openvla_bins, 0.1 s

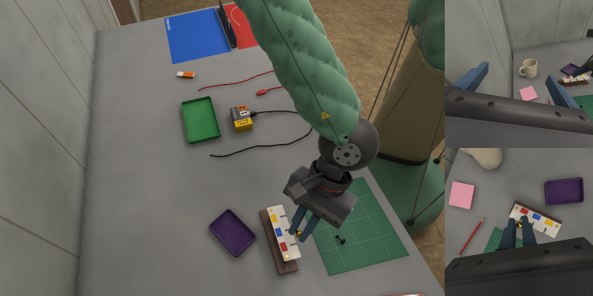R 150 163 558, -22 82 53, -75 -49 44, 12. L 320 214 293, -92 35 17, -6 -55 84, 110. Camera 1471, -10 -57 -81

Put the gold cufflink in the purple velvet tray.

113 125 129 126 130 133 0 128 128 128 128 128 128 255
